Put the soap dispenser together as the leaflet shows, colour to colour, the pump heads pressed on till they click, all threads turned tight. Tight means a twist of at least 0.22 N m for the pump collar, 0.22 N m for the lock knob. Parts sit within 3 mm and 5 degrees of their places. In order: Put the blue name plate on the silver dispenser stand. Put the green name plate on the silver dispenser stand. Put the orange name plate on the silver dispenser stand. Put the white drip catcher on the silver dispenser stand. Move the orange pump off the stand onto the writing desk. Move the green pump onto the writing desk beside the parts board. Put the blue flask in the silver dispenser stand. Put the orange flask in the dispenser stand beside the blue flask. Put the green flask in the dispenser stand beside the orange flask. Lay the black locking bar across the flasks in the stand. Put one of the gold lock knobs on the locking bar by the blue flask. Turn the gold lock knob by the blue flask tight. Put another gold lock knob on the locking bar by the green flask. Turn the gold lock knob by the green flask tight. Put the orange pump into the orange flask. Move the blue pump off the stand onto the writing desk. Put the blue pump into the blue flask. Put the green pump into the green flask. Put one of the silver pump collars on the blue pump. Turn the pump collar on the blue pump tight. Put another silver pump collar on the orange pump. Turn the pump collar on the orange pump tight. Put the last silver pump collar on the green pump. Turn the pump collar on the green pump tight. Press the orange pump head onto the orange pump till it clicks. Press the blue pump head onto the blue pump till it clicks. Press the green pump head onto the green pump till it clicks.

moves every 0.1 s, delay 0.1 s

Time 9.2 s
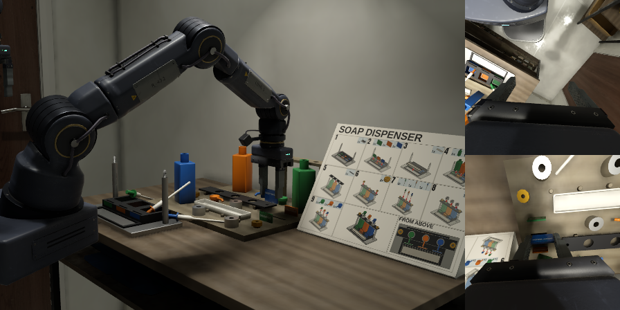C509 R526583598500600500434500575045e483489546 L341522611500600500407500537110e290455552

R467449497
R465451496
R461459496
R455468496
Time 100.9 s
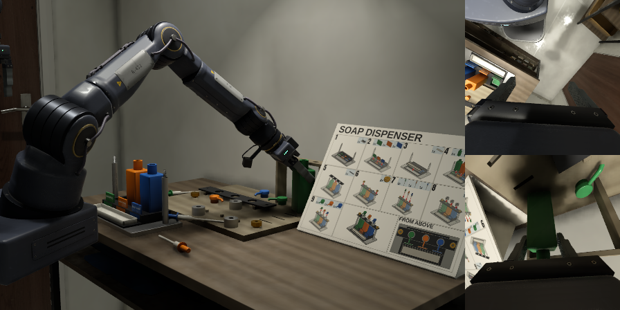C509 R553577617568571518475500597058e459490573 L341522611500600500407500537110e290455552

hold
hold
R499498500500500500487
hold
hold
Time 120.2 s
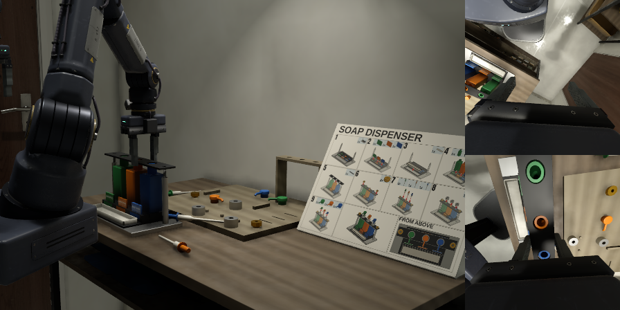C509 R443567606500600500577500564047e424457550 L341522611500600500407500537110e290455552

R500505499
R500504499
R500504499
R500504499
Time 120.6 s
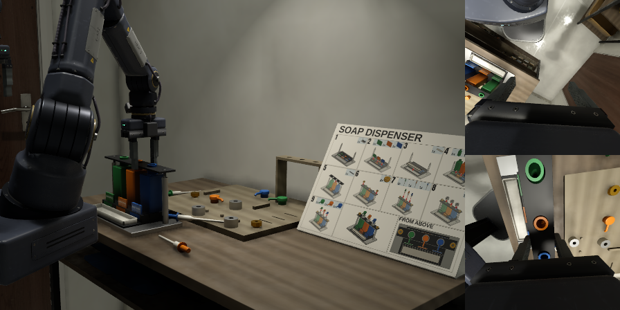C509 R443569606500600500577500563047e424457551 L341522611500600500407500537110e290455552

R500504499
R500504499
R500504499
R500504499
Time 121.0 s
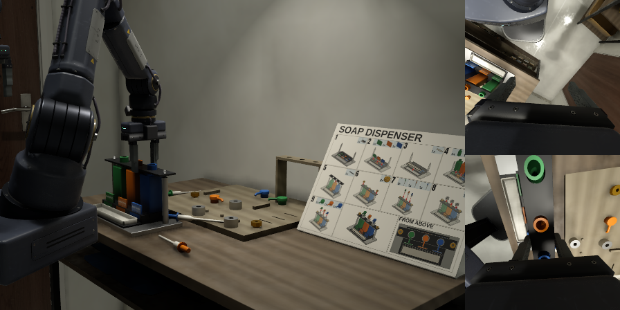C509 R443571606500600500577500564047e425458552 L341522611500600500407500537110e290455552

R500503499
hold
R500500499
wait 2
R500499499500500500510
R500499499500500500509
hold
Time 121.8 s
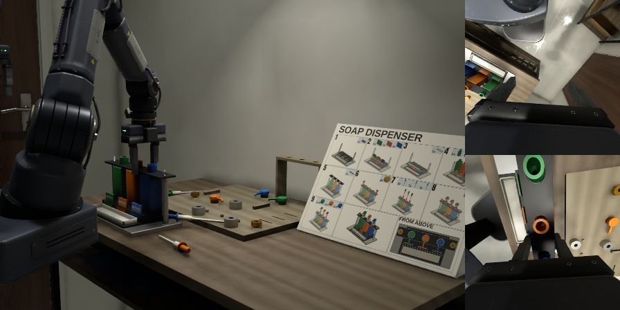C509 R443572606500600500577500564047e425458553 L341522611500600500407500537110e290455552

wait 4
R500500499
hold
hold
hold
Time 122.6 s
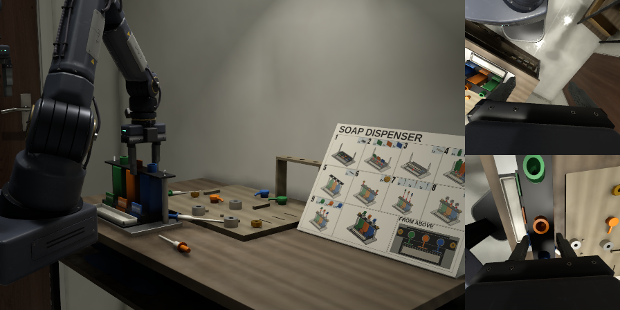C509 R443572606500600500577500564056e425459553 L341522611500600500407500537110e290455552

R501496499500499500500
R502491499500498500500
R505481498500493500500
R508473496500486500483
R514469493500477500500
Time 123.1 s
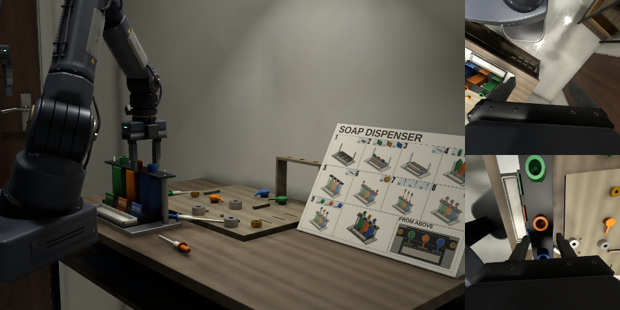C509 R444569606500600500574500567056e425457551 L341522611500600500407500537110e290455552

R519469491500469500500
R523475490500462500500
R525483489500458500500
R527492488500456500500
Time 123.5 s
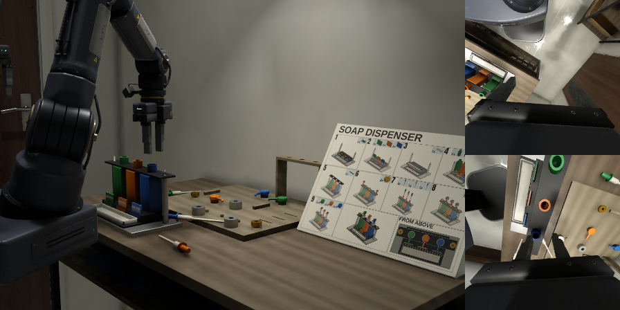C509 R451557603500600500541500591039e433454541 L341522611500600500407500537110e290455552

R527497489500456500500
R527499489500456500500
R526500489500456500500
R526500489500456500500
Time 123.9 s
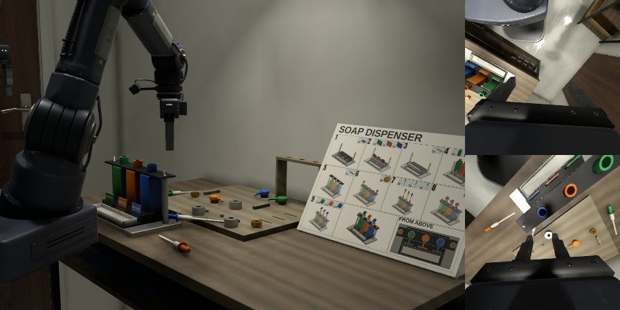C509 R462555599500600500480500598039e441454536 L341522611500600500407500537110e290455552

R526500489500455500500
R526499489500456500500
R526499489500456500500
R526499489500456499500
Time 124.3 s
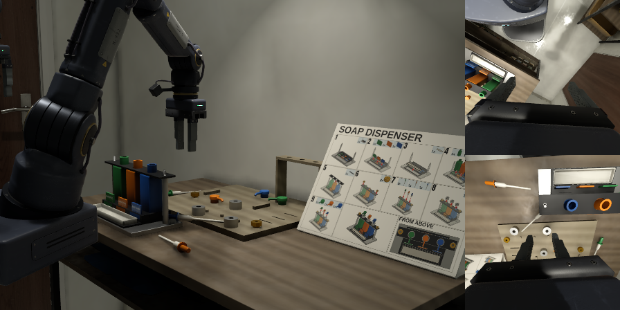C509 R473555594500600500426500567039e447456533 L341522611500600500407500537110e290455552

R526500489500456499500
R526499489500455500500
R527499489500455500500
R526500489500455500500
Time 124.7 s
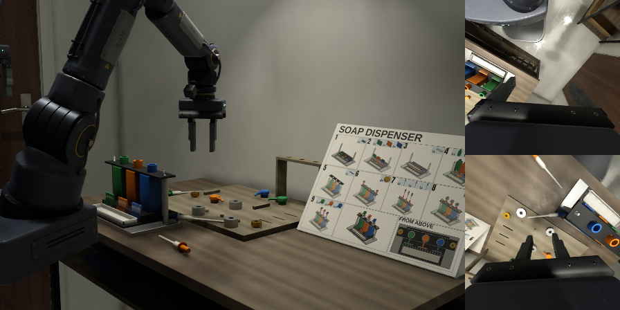C509 R484555590500600500401500511039e452457530 L341522611500600500407500537110e290455552

R526501488500455500500
R526506489500456500500
R527513489500455500500
R526523489500455500500
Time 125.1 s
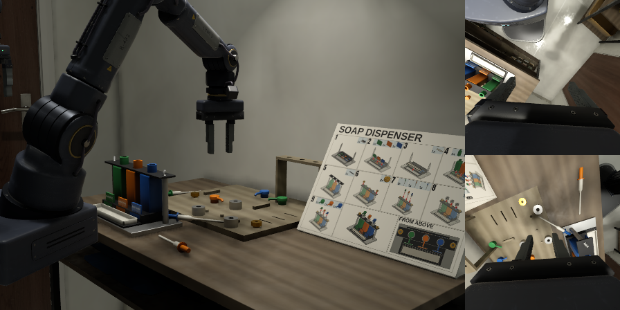C509 R495556586500600500413500450039e457459529 L341522611500600500407500537110e290455552

R526532489501455500500
R526539489501456499500
R526544489501456499500
R524545490500458499500
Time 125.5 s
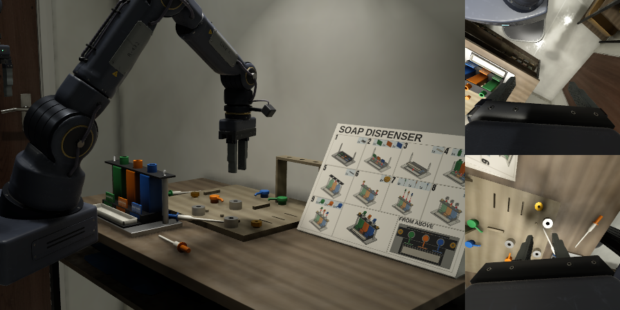C509 R506568582500600500459500409039e466465531 L341522611500600500407500537110e290455552

R521543491500463500500
R517538493500471500500
R512531494501479500500
R506520497501489499500
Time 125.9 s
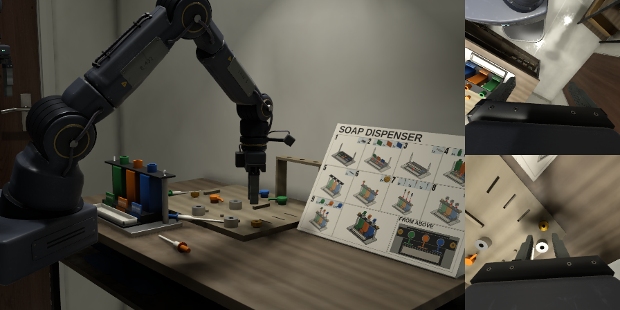C509 R515587578499600500511500401039e477476534 L341522611500600500407500537110e290455552

R502512498500495499500
R499505499
R499501499
hold
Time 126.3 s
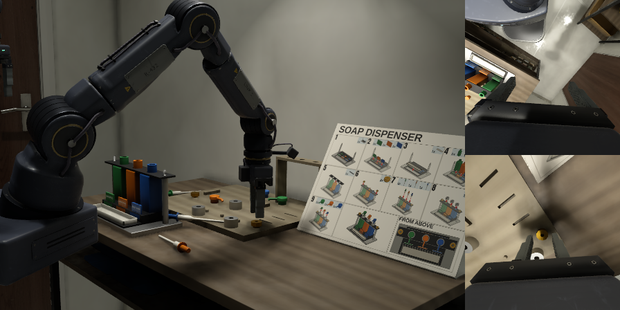C509 R517593578500600500522500402039e480480535 L341522611500600500407500537110e290455552

hold
hold
R500502500
R499507500
R499512499
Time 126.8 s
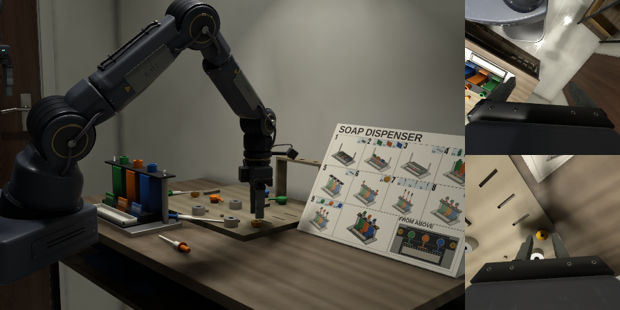C509 R517594578500600500522500402039e480480535 L341522611500600500407500537110e290455552

R499514499
R499512499
R499509499
R499504499
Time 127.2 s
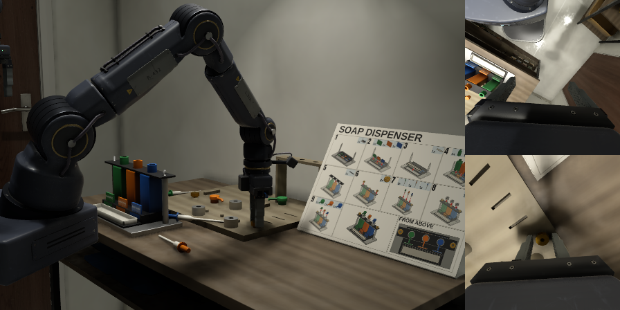C509 R517599578500600500522500402039e482483537 L341522611500600500407500537110e290455552

hold
hold
R500499500500500500484
hold
hold
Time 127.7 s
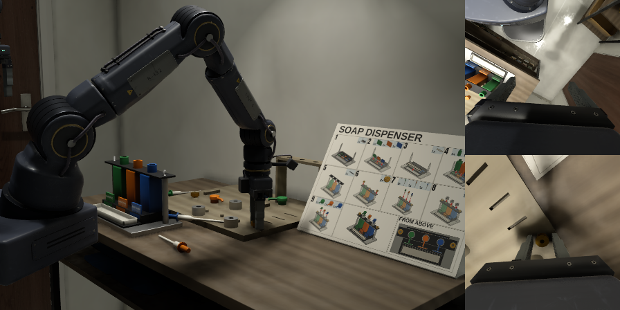C509 R517600578500600500522500402039e483484537 L341522611500600500407500537110e290455552

hold
hold
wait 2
R499499499501500500494
hold
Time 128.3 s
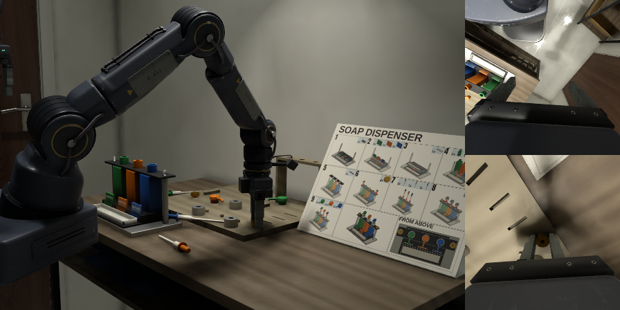C509 R517600578500600500522500402027e483484537 L341522611500600500407500537110e290455552

hold
R499499500
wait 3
R498496500
R495492500
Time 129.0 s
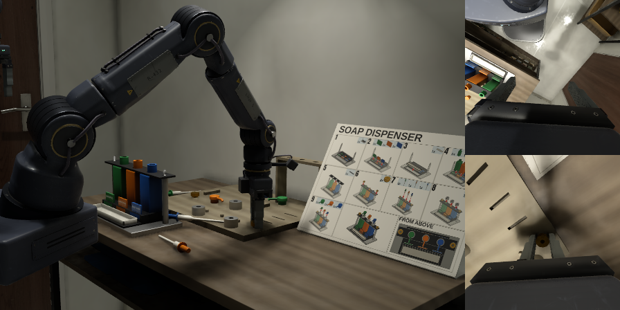C509 R517600578500600501522501402027e483484537 L341522611500600500407500537110e290455552

R487484501500499500500
R477477503500498500500
R466470505500496500500
R457467507500495500500
